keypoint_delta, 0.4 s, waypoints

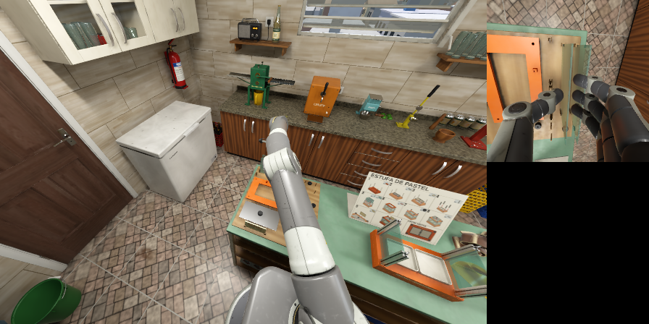R 199 745 760, 5 99 12, 37 -13 92, 14, tips 0 -20 176, 30 17 178, 0 18 178, -30 18 178. Base. Camera 934, 0 72 70, 100 0 0

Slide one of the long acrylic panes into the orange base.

R504529510496500492496503493t500500500i500500500m500501500r500501500 B500500500
